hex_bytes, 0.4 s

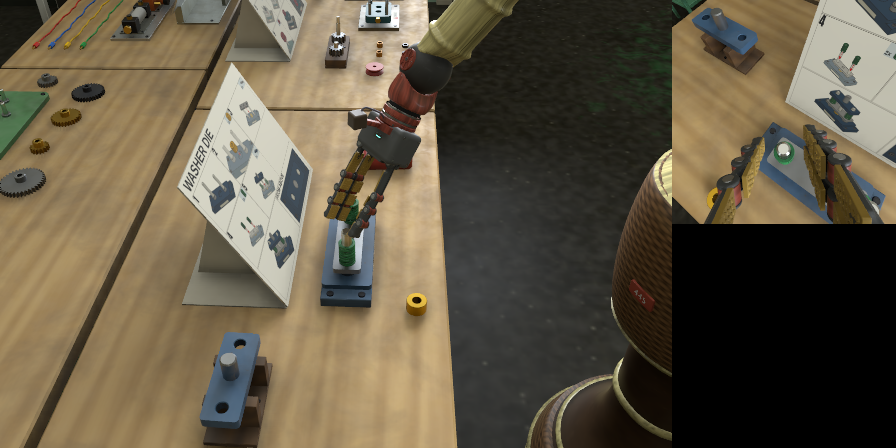R -3 722 884, -46 84 -30, -53 1 85, 46. Camera 874, -2 64 77, 100 3 0

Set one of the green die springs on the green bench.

7C9809843800800801A60
